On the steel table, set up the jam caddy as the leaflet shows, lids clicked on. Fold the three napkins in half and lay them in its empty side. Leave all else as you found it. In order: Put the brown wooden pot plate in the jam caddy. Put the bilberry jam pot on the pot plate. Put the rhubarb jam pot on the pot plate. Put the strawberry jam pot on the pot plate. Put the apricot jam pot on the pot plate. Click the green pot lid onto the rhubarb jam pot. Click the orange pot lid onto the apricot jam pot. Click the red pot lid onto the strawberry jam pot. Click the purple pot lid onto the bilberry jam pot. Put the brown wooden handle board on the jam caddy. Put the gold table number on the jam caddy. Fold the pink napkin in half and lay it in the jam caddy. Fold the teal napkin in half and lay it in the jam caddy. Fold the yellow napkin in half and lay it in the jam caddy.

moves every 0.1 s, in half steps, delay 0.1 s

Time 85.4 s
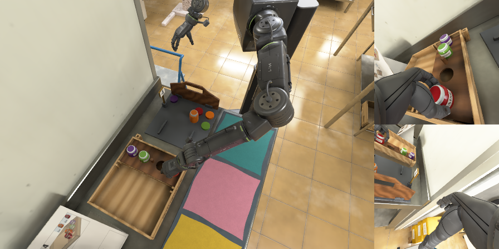C558 R490658466500600500410500457081t513490603i518589604m503590605r489590602l476588586e509556525 L477700316502600504599497516040t514492604i520440605m505440605r492464547l481465543e560615334

Lt499501500i500498500m500498500
Lt500501500i500498500m500497500
Lt500502500i500497500m500497500
Lt500506500i500489500m500490500r500501503l500501503
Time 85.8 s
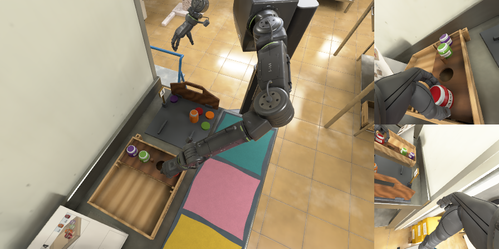C558 R490658466500600500410500457081t513490603i518589604m503590605r489590602l476588586e509556525 L477700316503600504599497516044t513495604i520438606m506437605r492465547l481465543e560615334

Lt500504500
Lt499501500r500502504l501502505
Lt499497500r500501505l500500503
Lt499495500m500499500
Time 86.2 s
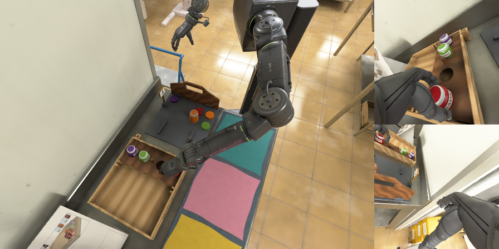C558 R490658466500600500410500457081t513490603i518589604m503590605r489590602l476588586e509556525 L477700316503600504599497516057t513497604i520428606m505429605r492467552l482467547e560615334

Lt500496500l500500501
Lr500500502l501501502
Ll501501502
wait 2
L503490503t500501500i500499500m500498500
L505478504i500498500
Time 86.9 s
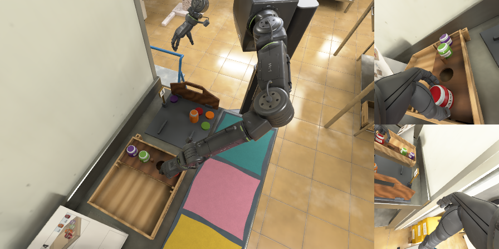C558 R490658466500600500410500457081t513490603i518589604m503590605r489590602l476588586e509556525 L477700316503600504599497516054t513494604i520428605m505428605r492467555l482467550e560615334

L507456504m500498500
L507436506t500502500m500498500
L508424517500504500500
L511422532500508500500t500501500
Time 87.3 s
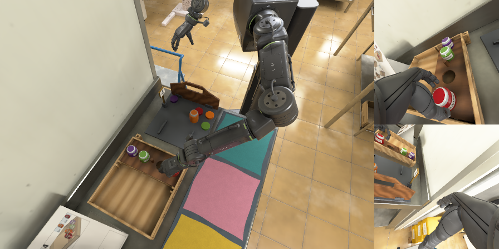C558 R490658466500600500410500457081t513490603i518589604m503590605r489590602l476588586e509556525 L478692317503600504599497516057t512495604i520426606m506426605r492467555l482467550e565612333

L519444556500514500500
L526470576500520500500
L530488590499524502500
L532498597499528502500
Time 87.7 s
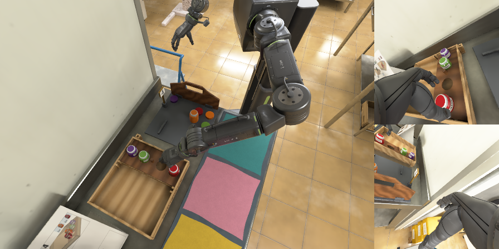C558 R490658466500600500410500457081t513490603i518589604m503590605r489590602l476588586e509556525 L481684326503600503600497508058t512496604i520426605m506425605r492467555l482467550e572610333

L532500599499528502500
L532500597500528500500i500499500
L532500599500526500500
L534500599499526502500
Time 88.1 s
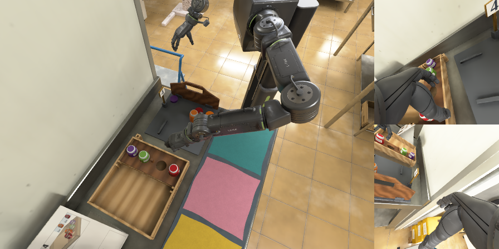C558 R490658466500600500410500457081t513490603i518589604m503590605r489590602l476588586e509556525 L486684342502600502600498492058t512496604i520425606m506425605r492467555l482467550e576608333

L534500599499528502500
L534500599499528502500t500501500e508504500
L532500599500528500500e502504501
L532500597500526500500e498506499
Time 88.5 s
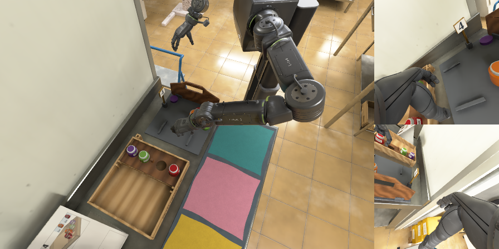C558 R490658466500600500410500457081t513490603i518589604m503590605r489590602l476588586e509556525 L491684358501600500597499476059t512496604i520425606m506425605r492467555l482467550e578608334

L532500597502526501500e492504500
L532502597501526502500m500499500e488504499
L532502597499528502500e482506499
L531506594499526502500e477510500
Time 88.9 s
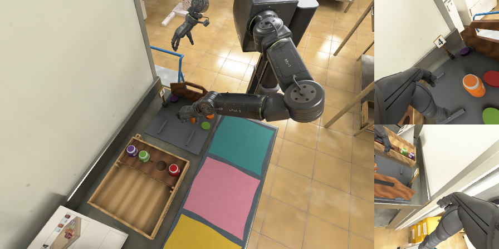C558 R490658466500600500410500457081t513490603i518589604m503590605r489590602l476588586e509556525 L496684372501600500593499463059t512497604i520425606m506425605r492467555l482467550e577608334

L527528581500522500500
L520550560500516500500
L513564535
L508564517
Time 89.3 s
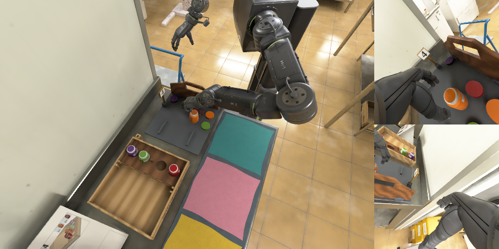C558 R490658467500600500410500457081t513490603i518589604m503590605r489590602l476588586e509556524 L500690387500600500587500450059t512497604i520425606m506424605r492467555l482467550e571612333

L504552507
L503538503
L503522503
hold
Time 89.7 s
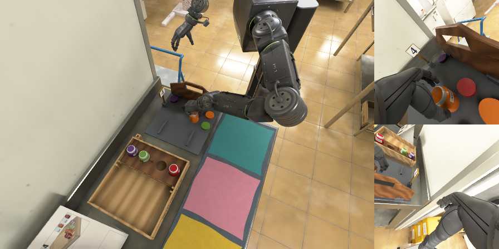C558 R490658466500600500410500457081t513490603i518589604m503590605r489590602l476588586e509556524 L501699388500600500586500450059t512497604i520425606m506424605r492467555l482467550e567614333

hold
hold
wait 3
L500500500
hold
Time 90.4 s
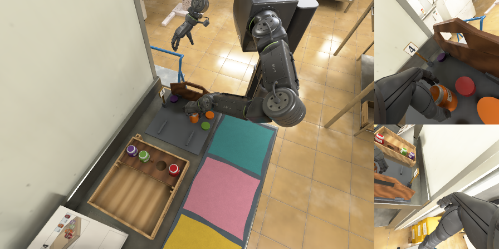C558 R490658466500600500410500457081t513490603i518589604m503590605r489590602l476588586e509556525 L501700388500600500586500450059t512497604i520425606m506424605r492467555l482467550e566615334

hold
hold
Lt500497500i500502500m500503500
Lt500495500i500504500m500505500
Lt500495500
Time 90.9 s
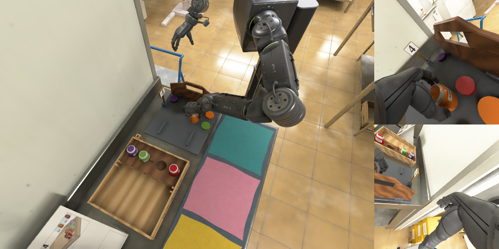C558 R490658466500600500410500457081t513490603i518589604m503590605r489590602l476588586e509556524 L501700388500600500586500450055t512495604i520427606m506427605r492467555l482467550e566615333

L501498502t500495500i500504500m500505500
Lt500495500i500505500m500505500
Lm500505500
Lt500501500i500505500m500505500
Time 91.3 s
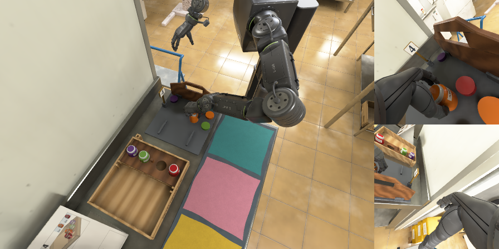C558 R490658466500600500410500457081t513490603i518589604m503590605r489590602l476588586e509556524 L501700388500600500586500450045t512490604i520432606m506433605r492467555l482467550e566615334

Li500505500m500505500
Li500505500m500505500
Li500506500m500505500
Li500506500m500506500
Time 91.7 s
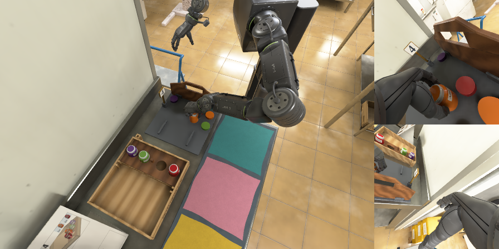C558 R490658466500600500410500457081t513490603i518589604m503590605r489590602l476588586e509556525 L501700388500600500586500450042t512493604i520438606m505438606r492467555l482467550e566615334

Li500503500m500500499
Lt501491500i499502499m500502499
Lt501483499i499504499m500505498r500500498l500500498
Lt501478497i499508498m499509497
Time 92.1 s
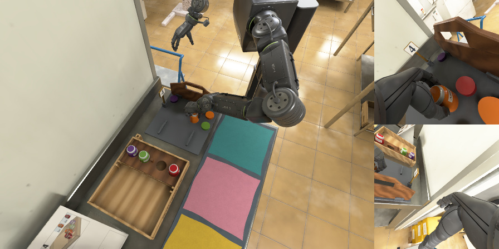C558 R490658466500600500410500457081t513490603i518589604m503590605r489590602l476588586e509556525 L501700388500600500586500450040t513492605i520439605m506439605r492467555l482467550e566615334

Lt501481497i499509498r500500497
Lt501481497i499511498m500511497l501500498
Lm500511497r500500498
Lt501481497r500500498l501500498
hold
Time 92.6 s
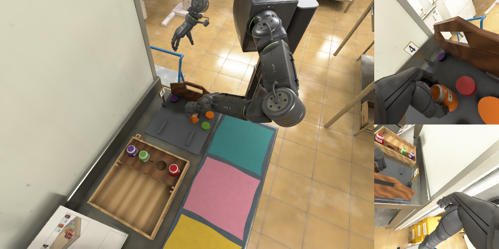C558 R490658466500600500410500457081t513490603i518589604m503590605r489590602l476588586e509556525 L501700388500600500586500450038t512491604i521440606m505440605r492467552l483467546e566615334

Lt501480497r500500498l500500498
L501492502
L501478502m500509497r500500498l500500498
L502458501
L502438499
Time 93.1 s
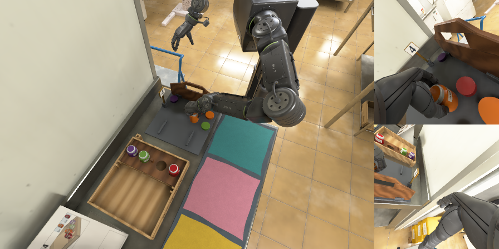C558 R490658466500600500410500457081t513490603i518589604m503590605r489590602l476588586e509556525 L500698388500600500586500450038t512491604i521440606m505440605r492467549l483467544e568614333

L495430488500498500500r499499499l500499499
L485436473500490500500
L472452452500482500500
L463472435500474500500
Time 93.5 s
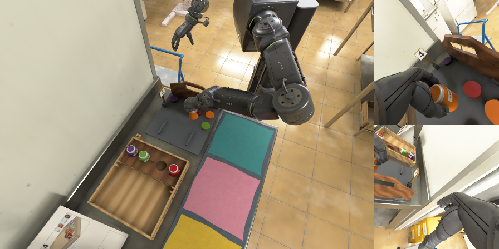C558 R490658466500600500410500457081t513490603i518589604m503590605r489590602l476588586e509556525 L499687384500600500588500452038t512491604i521440606m505440605r491466548l482466543e573610333

L455486425500470500500r500499499l500499500
L454494422500468500500
L454496422499468502500
L456496423499468502500
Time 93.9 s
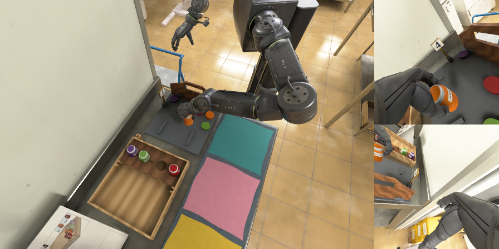C558 R490658466500600500410500457081t513490603i518589604m503590605r489590602l476588586e509556525 L491685372501600500595499468038t512491604i521440606m505440605r492465547l482465543e573610333

L456496423499468502500
L454496420498468501500
L454496420498468499500
L454496420498468499500
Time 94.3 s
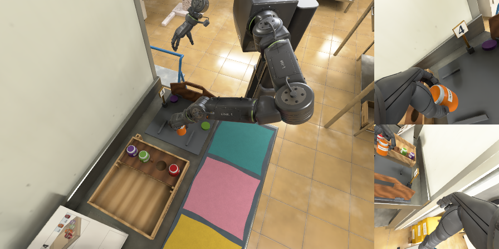C558 R490658466500600500410500457081t513490603i518589604m503590605r489590602l476588586e509556525 L483685358500600500599500487038t512491604i521440606m505440605r492465547l482465543e570610333

L454496420499468502500
L452496420499468502500
L454496420498468501500
L454496420498466501500
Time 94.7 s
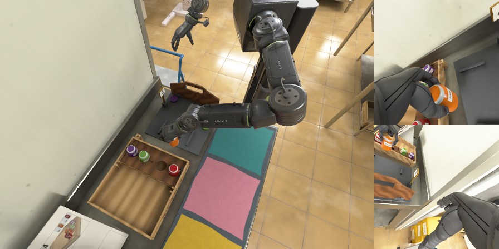C558 R490658466500600500410500457081t513490603i518589604m503590605r489590602l476588586e509556525 L475685344500600501600500505038t512491604i521440606m505440605r492465547l482465543e566612333

L454496420498466501500
L452496420498466499500
L456500429498470499500
L467508442499476502500
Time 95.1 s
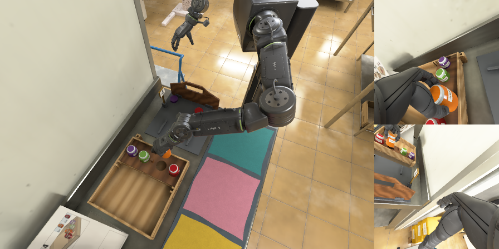C558 R490658466500600500410500457081t513490603i518589604m503590605r489590602l476588586e509556525 L467685330500600500597499525038t512491604i521440606m505440605r492465547l482465543e559615334

L478516462499484502500
L491522481e474506505
L497520495
Lt503480497r500499500
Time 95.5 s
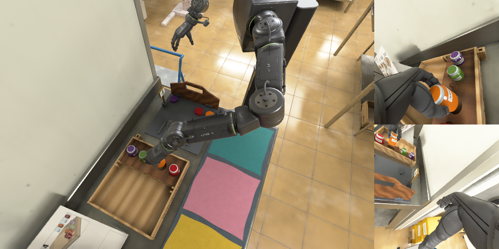C558 R490658466500600500410500457081t513490603i518589604m503590605r489590602l476588586e509556525 L463688323500600501594500533038t512491604i521440606m505440605r492465547l482465543e554616335

hold
L503498503498500499500
hold
hold
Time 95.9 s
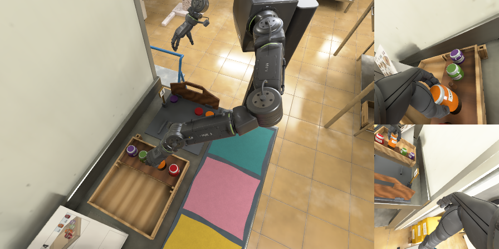C558 R490658466500600500410500457081t513490603i518589604m503590605r489590602l476588586e509556525 L462689323500600500594500534038t513491605i521440606m505440605r492465547l482465543e554616335

L504500501
L504502501502500499500
L504506499
L504508499505500497500t500480497r500499499
